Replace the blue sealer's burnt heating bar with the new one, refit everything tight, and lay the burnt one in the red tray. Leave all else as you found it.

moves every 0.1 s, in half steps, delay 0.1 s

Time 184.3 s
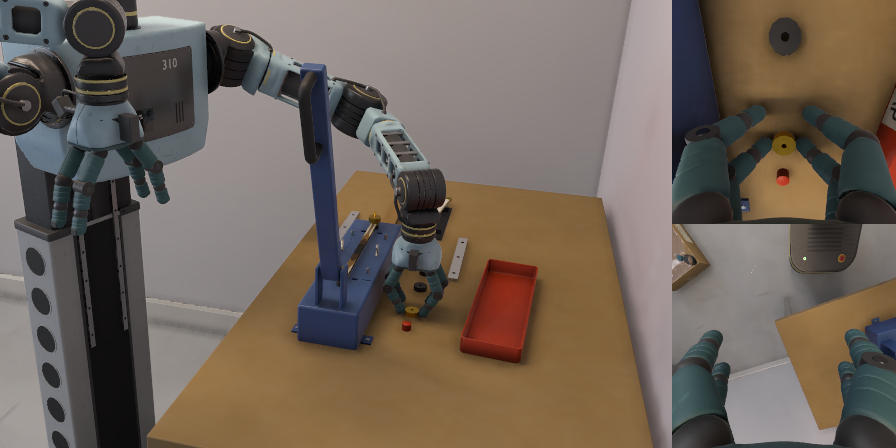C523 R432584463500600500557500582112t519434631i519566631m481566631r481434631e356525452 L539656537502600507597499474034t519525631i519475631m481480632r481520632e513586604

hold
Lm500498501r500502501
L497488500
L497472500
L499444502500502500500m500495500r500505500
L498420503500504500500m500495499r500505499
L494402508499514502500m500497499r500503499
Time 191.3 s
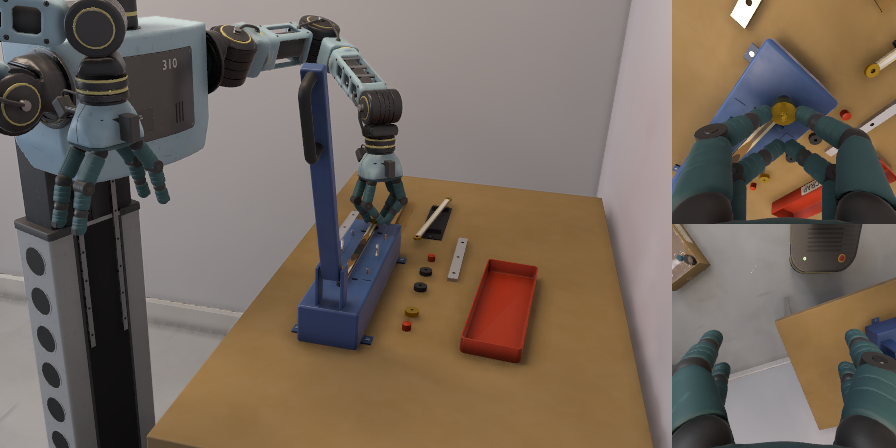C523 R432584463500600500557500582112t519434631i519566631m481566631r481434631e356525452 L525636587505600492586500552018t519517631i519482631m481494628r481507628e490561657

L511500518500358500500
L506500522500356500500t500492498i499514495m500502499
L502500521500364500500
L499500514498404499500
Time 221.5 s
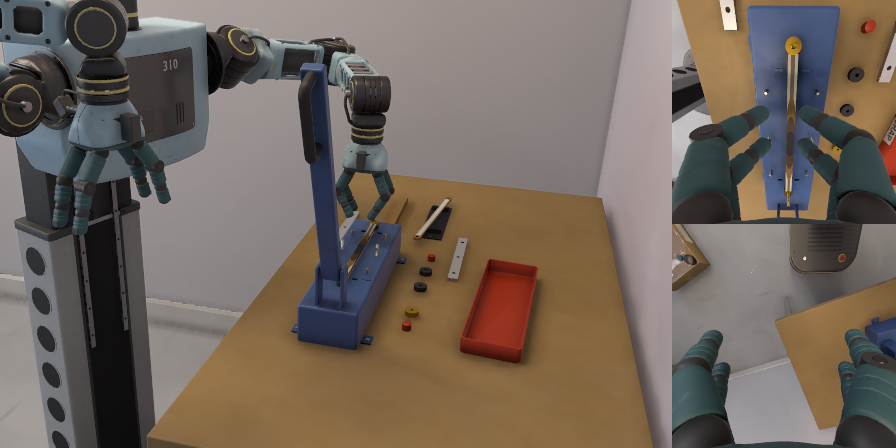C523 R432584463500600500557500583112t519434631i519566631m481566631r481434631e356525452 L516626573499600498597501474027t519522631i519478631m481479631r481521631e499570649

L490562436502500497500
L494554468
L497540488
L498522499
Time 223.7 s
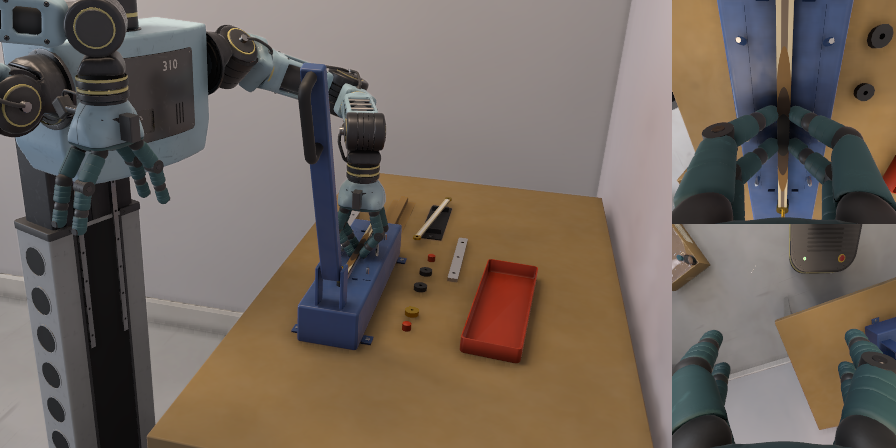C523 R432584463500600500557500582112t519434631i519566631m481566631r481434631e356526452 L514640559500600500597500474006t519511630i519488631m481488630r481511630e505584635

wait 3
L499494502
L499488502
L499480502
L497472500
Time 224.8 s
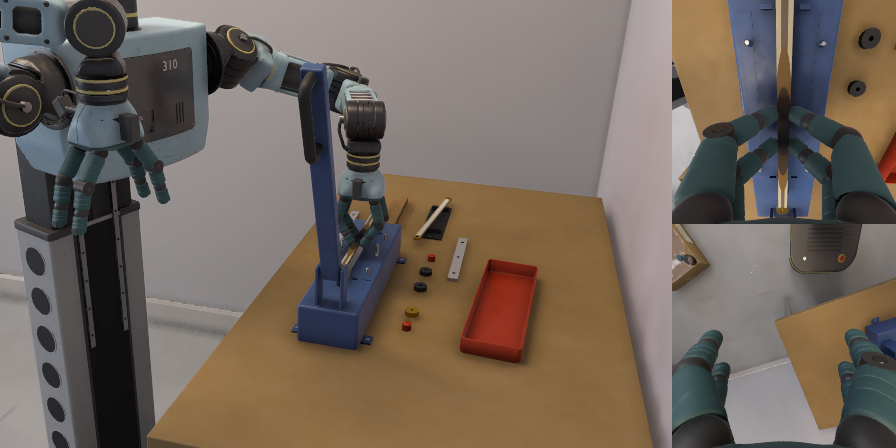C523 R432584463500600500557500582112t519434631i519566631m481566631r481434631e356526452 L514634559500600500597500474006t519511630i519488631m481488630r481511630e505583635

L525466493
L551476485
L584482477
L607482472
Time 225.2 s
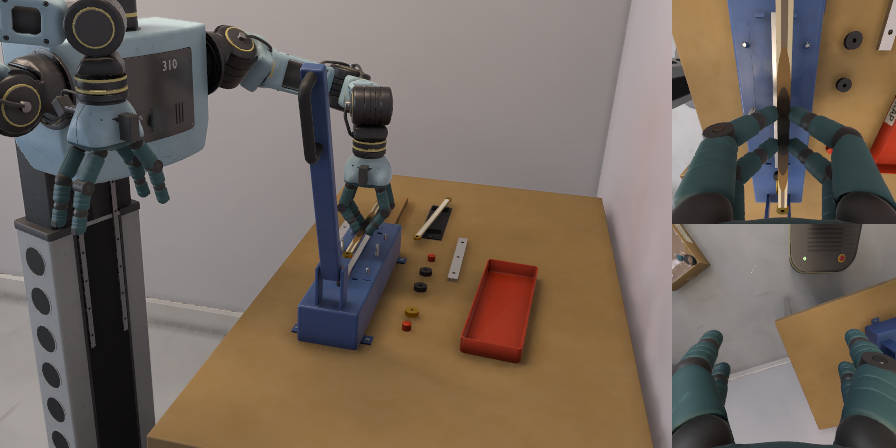C523 R432584463500600500557500582112t519434631i519566631m481566631r481434631e356526452 L518627558500600500597500474006t519511630i519488631m481488630r481511630e507582633

L622482468
L626482466
L624486462500502497500
L624492459500504497500
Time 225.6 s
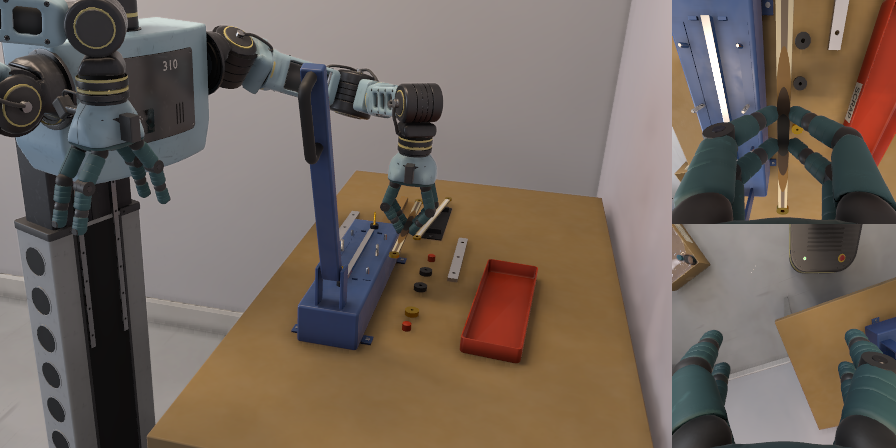C523 R432584463500600500557500582112t519434631i519566631m481566631r481434631e356526452 L538625552499600500597501474006t519511630i519488631m481488630r481511630e511582623

L621504457500508497500
L616522456500510497500
L601548460500510497500
L582570466501508496500
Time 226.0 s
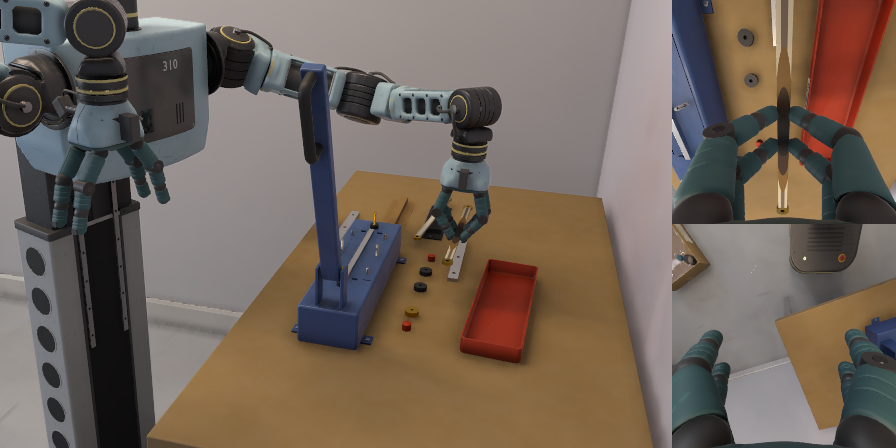C523 R432584463500600500557500582112t519434631i519566631m481566631r481434631e356526452 L560625545498600500596502471006t519511630i519488631m481488630r481511630e515580605

L557578477499506494500
L534572488
L515548496
hold
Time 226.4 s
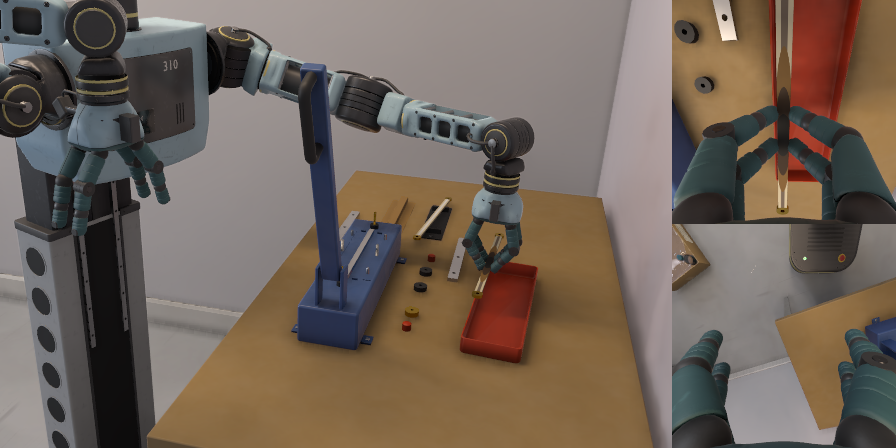C523 R432584462500600500557500583112t519434631i519566631m481566631r481434631e356526452 L572638540498600500594502467006t519511630i519488631m481488630r481511630e514580590

hold
hold
hold
L512504494497500490500
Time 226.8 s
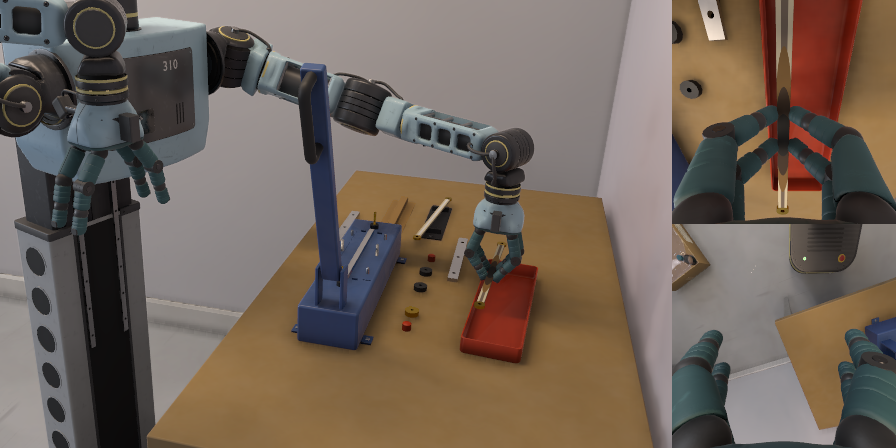C523 R432584463500600500557500583112t519434631i519566631m481566631r481434631e356526452 L573641540500600500594500467006t519511630i519488631m481488630r481511630e514580589

L525514489494498481500
L532532486492498477500
L528546488493498480500
L518556493495500486500
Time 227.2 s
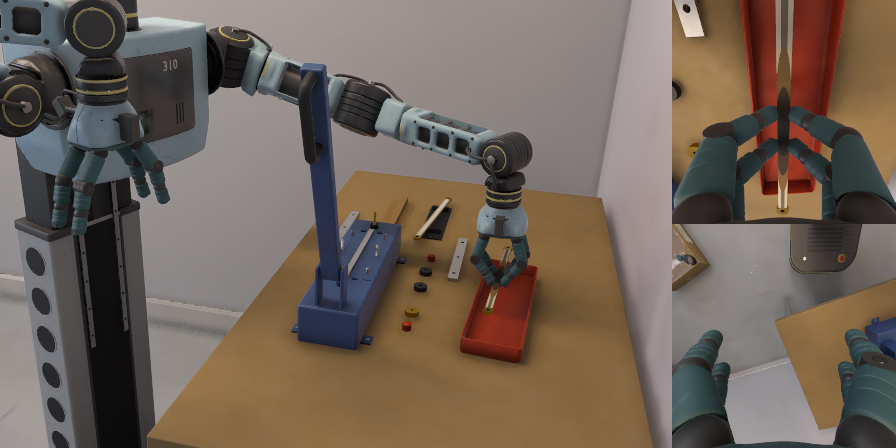C523 R432584463500600500557500582112t519434631i519566631m481566631r481434631e356526452 L577643538508600497594492467006t519511630i519488631m481488630r481511630e513581589

L510556497t500491497i499517492
L502546501
L499532502
hold
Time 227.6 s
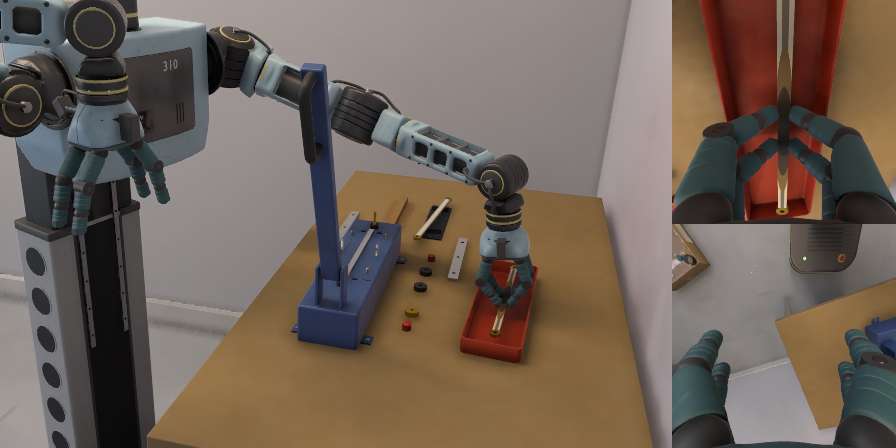C523 R432584463500600500557500582112t519434631i519566631m481566631r481434631e356526452 L580653537513599496594486468006t519511631i519488631m481488630r481511630e511584585

hold
L498500503
hold
hold
hold
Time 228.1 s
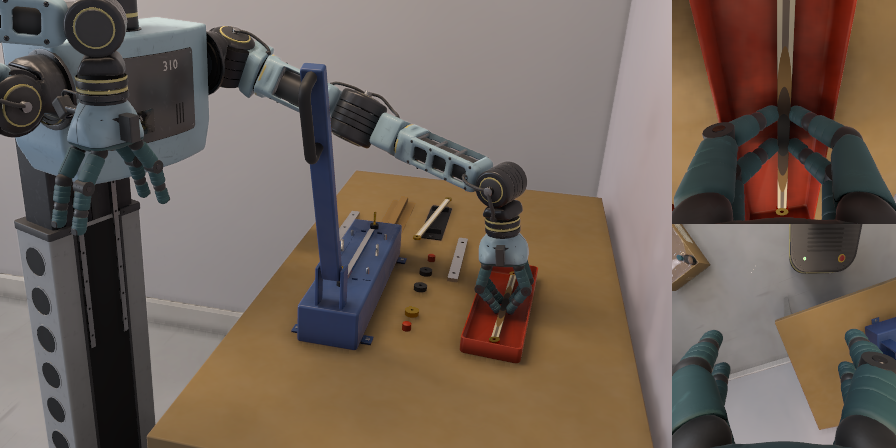C523 R432584463500600500557500582112t519434631i519566631m481566631r481434631e356526452 L580655537514599495593485468006t519511631i519488631m481488630r481511630e511585584

hold
hold
L496496502
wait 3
L498498503
L498502503
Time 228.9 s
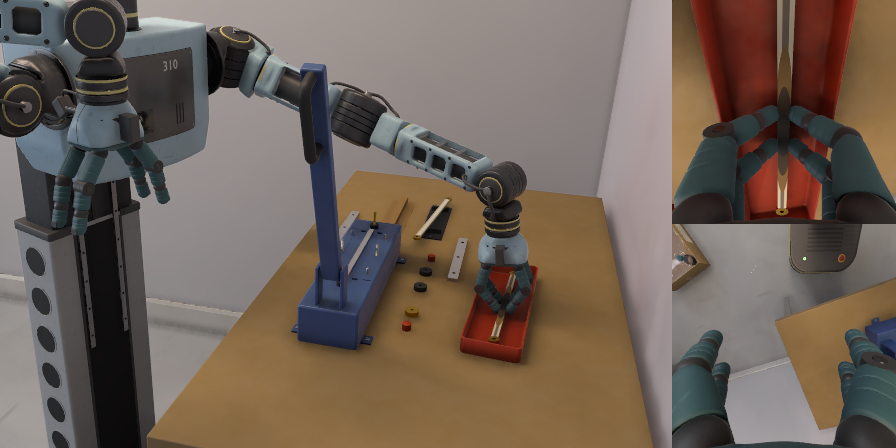C523 R432584463500600500557500582112t519434631i519566631m481566631r481434631e356526452 L579655537514599495593485468006t519511631i519488631m481488630r481511630e511585584

L498504503
L496506502i499516493m499514494r499485493
L496506502
L496508502
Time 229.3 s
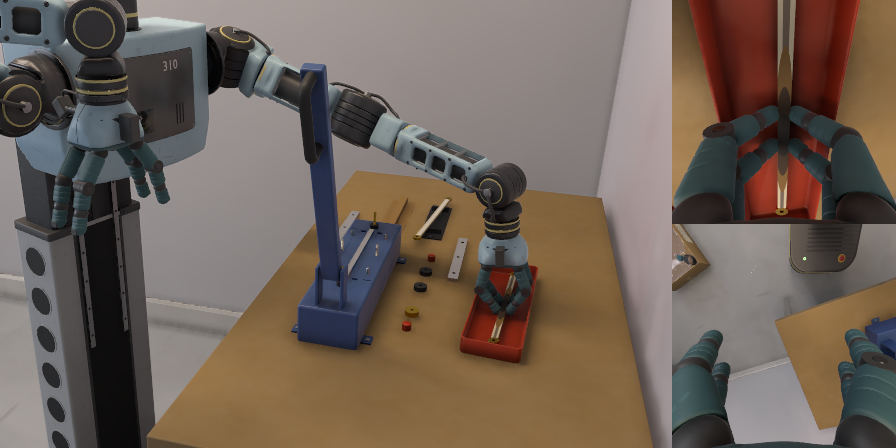C523 R432584463500600500557500583112t519434631i519566631m481566631r481434631e356526452 L580656537514599495594485468006t519511631i519489631m481488630r481511630e511585584

L498498503
hold
L499498502
hold
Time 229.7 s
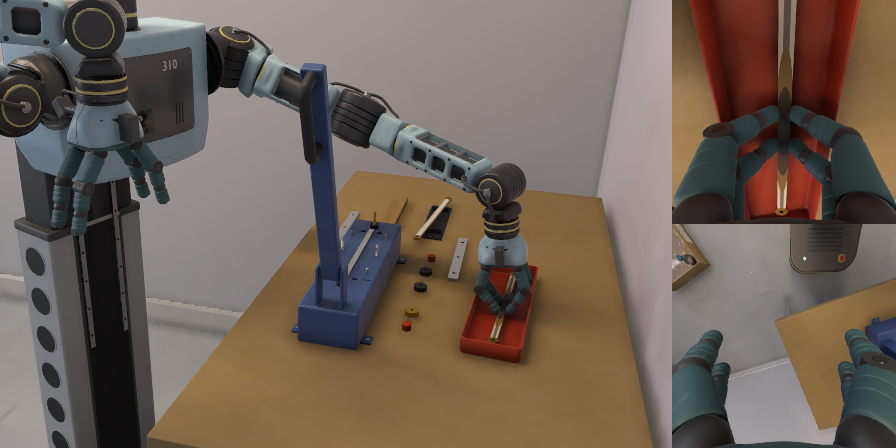C523 R432584463500600500557500582112t519434631i519566631m481566631r481434631e356526452 L579656537514599496594485468006t519511631i519489631m481488630r481511631e511585584

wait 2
Lt500494497i499509496m499508496r499491496
L496496502t500499500i500502500m500501500r500498500
Lt500502500i500498500m500498500r500502500
L498494503t500504500i500496500m500497500r500504500
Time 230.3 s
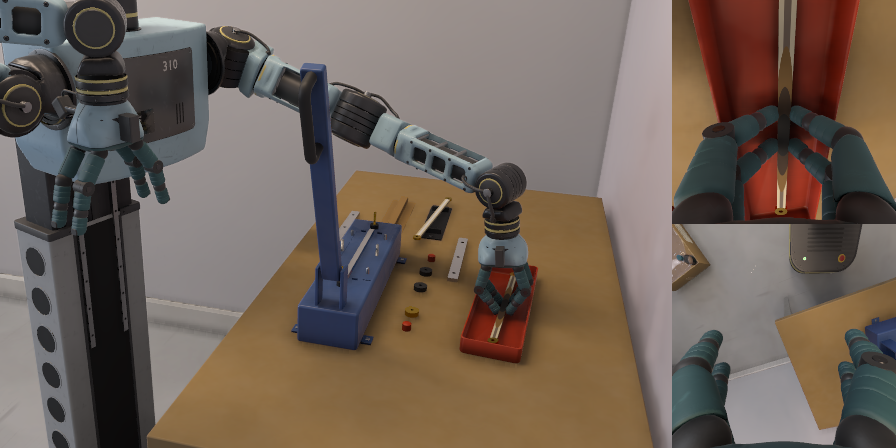C523 R432584463500600500557500583112t519434631i519566631m481566631r481434631e356526452 L579655537514599496593485468008t519512631i519488631m481487630r481511631e511585584

L498484503t500507500i500494500m500494500r500507500
L499468502i500494500m500493500
L497446500m500497500
L496430502m500499500
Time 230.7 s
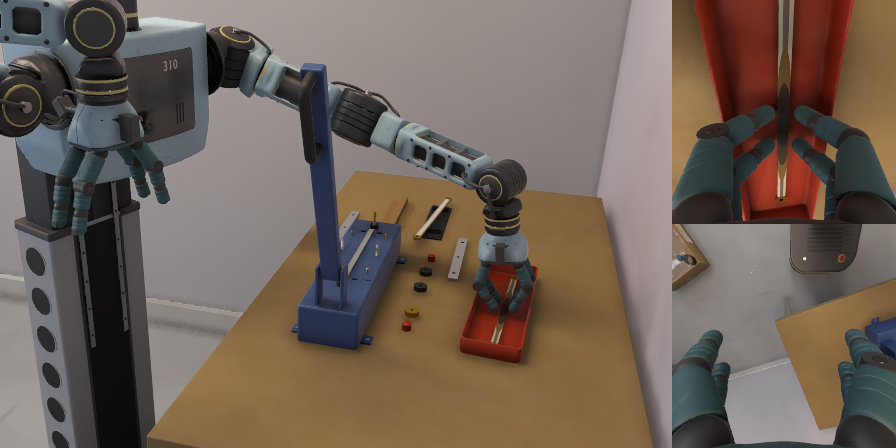C523 R432584463500600500557500582112t519434631i519566631m481566631r481434631e356526452 L579653537514599495594485468020t519518631i519483631m481482631r481517631e512584585

L498428503r500501500
L498438503
L497458500
hold
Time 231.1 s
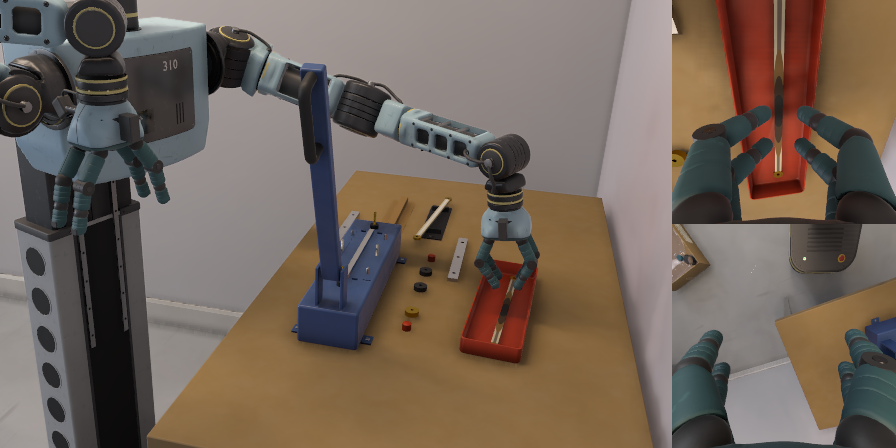C523 R432584463500600500557500582112t519434631i519566631m481566631r481434631e356526452 L579642537514599495593485468023t519520631i519480631m481481631r481519631e514581590

hold
hold
hold
L496498532t500501500i500499500m500498501r500502500
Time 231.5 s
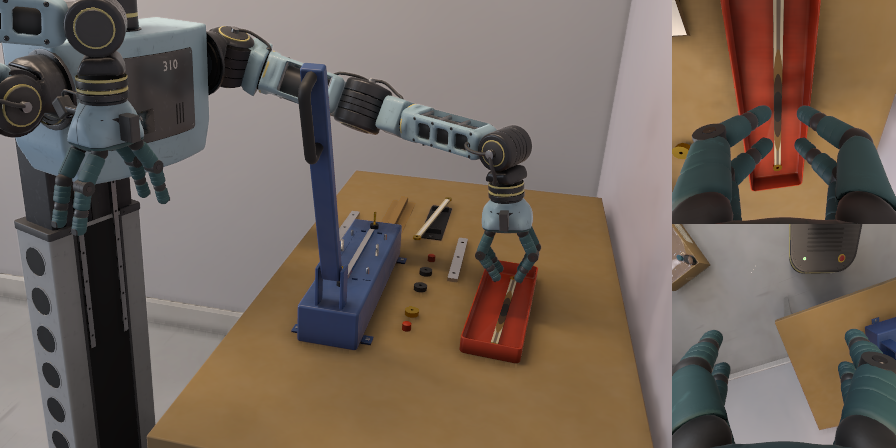C523 R432584463500600500557500582112t519434631i519566631m481566631r481434631e356526452 L579639537514599495594485468023t519520631i519480631m481481631r481519631e514580590

L493498564
L489498606500502503500t500501500i500499500m500499500
L486498631501502506500
L487498647502502507500
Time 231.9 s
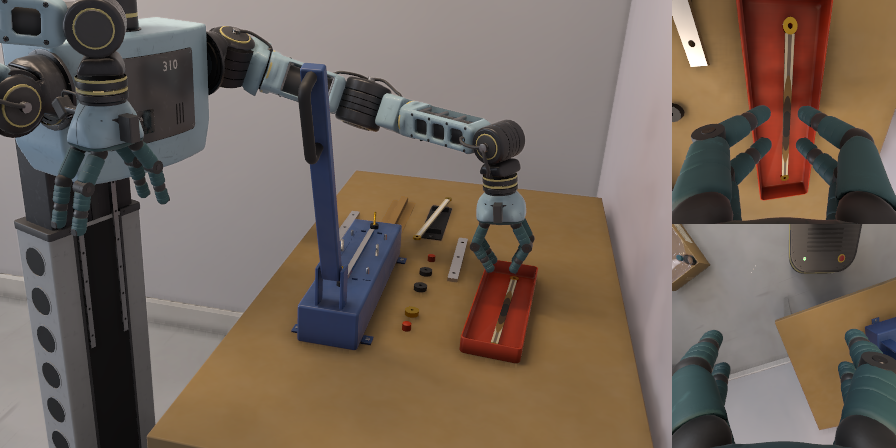C523 R432584463500600500557500583112t519434631i519566631m481566631r481434631e356526452 L578639549514599496593486467025t519521631i519479631m481479631r481521631e515582601

L485498650502502507500
L485498650502502507500
L483498651501504506500
L485498653501504506500
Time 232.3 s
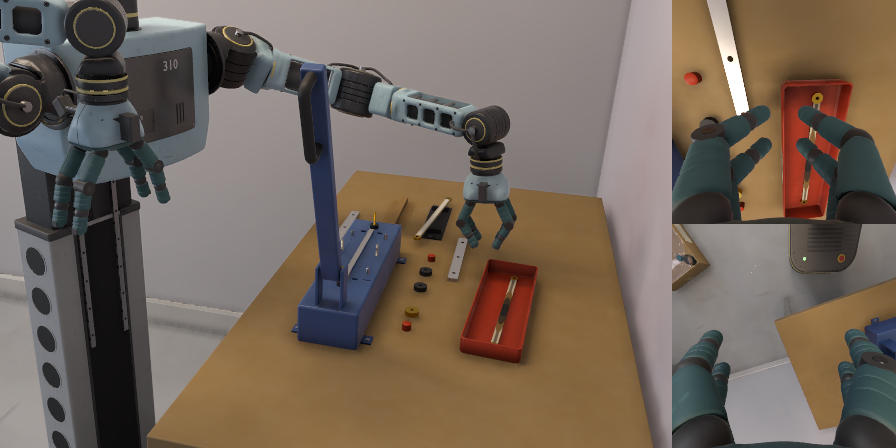C523 R432584463500600500557500582112t519434631i519566631m481566631r481434631e356526452 L576639575510599497593489466025t519521631i519479631m481479631r481521631e511581623

L485496653501502506500
L486496651502502507500
L487496649502502507500
L486496648504502505500
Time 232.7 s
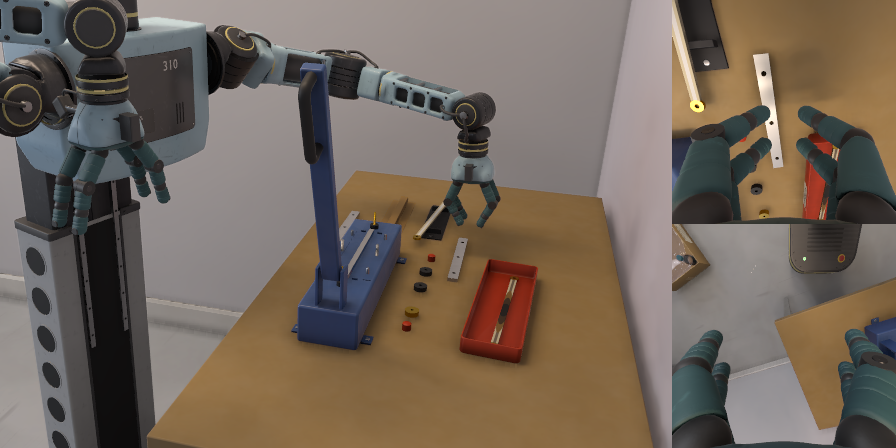C523 R432584463500600500557500582112t519434631i519566631m481566631r481434631e356526452 L573639601507600497593492464025t519521631i519479631m481479631r481521631e504576640

L485496650504502505500
L485496650504502505500
L485496650504504505500
L486496648502502504500
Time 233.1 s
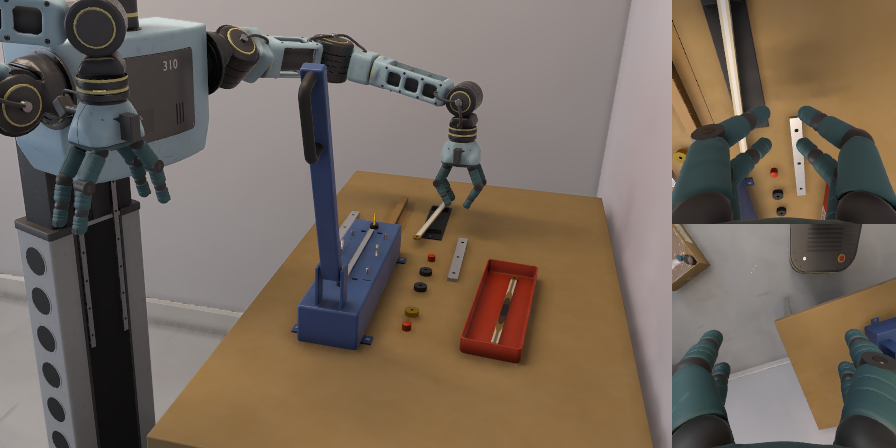C523 R432584463500600500557500582112t519434631i519566631m481566631r481434631e356526452 L571639628504600498593496463025t519521631i519479631m481479631r481521631e497569650

L485496643502502504500
L486496624502502504500
L488496601
L491496563503502502500
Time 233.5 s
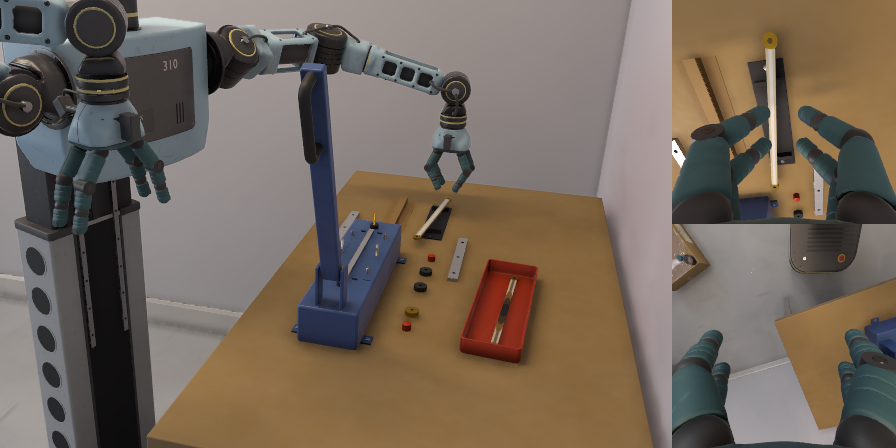C523 R432584463500600500557500582112t519434631i519566631m481566631r481434631e356526452 L569638649501600499592498462025t519521631i519479631m481479631r481521631e494564654

hold
hold
hold
hold
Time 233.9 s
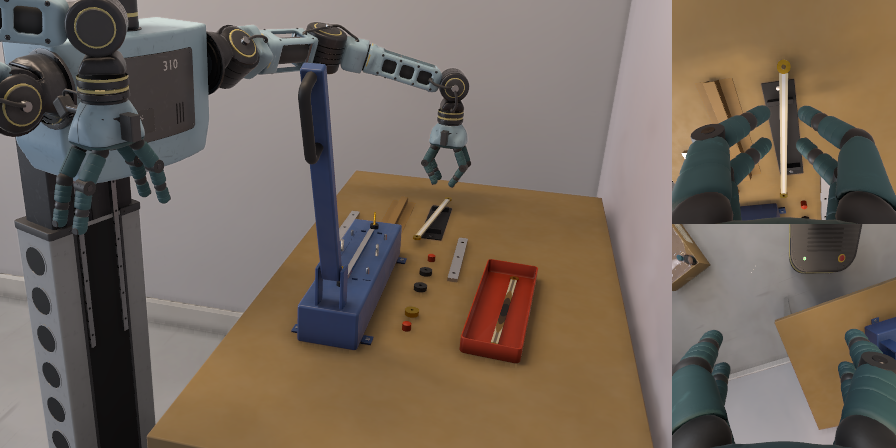C523 R432584463500600500557500582112t519434631i519566631m481566631r481434631e356526452 L568638657500600500592500461025t519521631i519479631m481479631r481521631e493564654

hold
hold
L498500499
hold
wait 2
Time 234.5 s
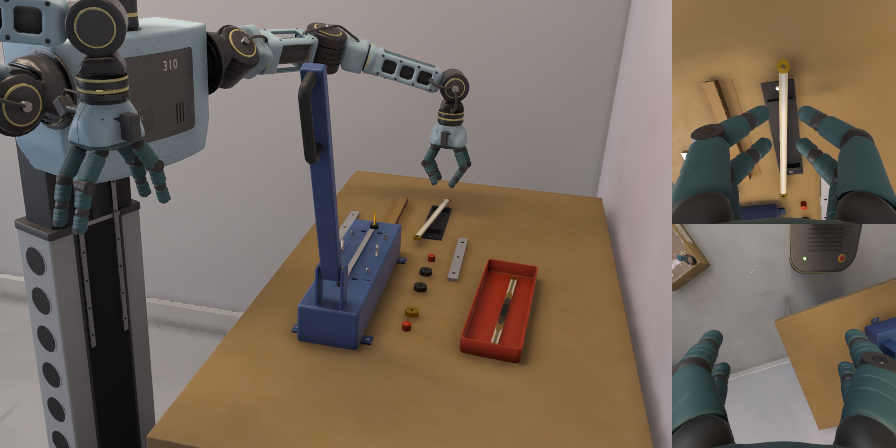C523 R432584463500600500557500583112t519434631i519566631m481566631r481434631e356526452 L568638657500600500592500461025t519521631i519479631m481479631r481521631e493564654

L490506483
L482518464
L472532440
L464542427
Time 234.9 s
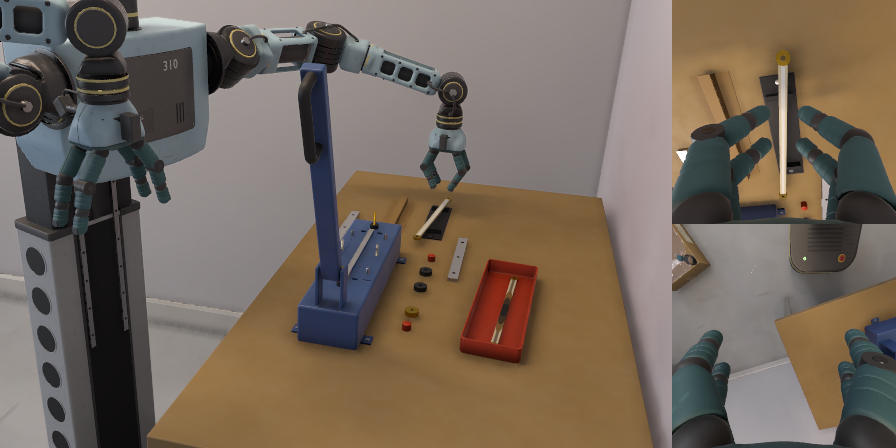C523 R432584463500600500557500582112t519434631i519566631m481566631r481434631e356526452 L566640654500600500592500461025t519521631i519479631m481479631r481521631e493563655

L464546427
L468546435497498500500
L479542455
L486540475
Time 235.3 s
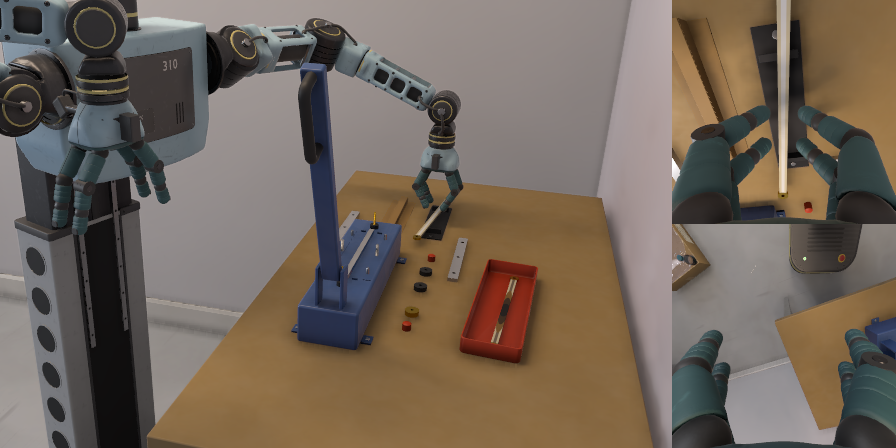C523 R432584463500600500557500582112t519434631i519566631m481566631r481434631e356526452 L561649641500600500592500461025t519521631i519479631m481479631r481521631e492563655

L493532490500500500500
L497524498
L497514498
hold
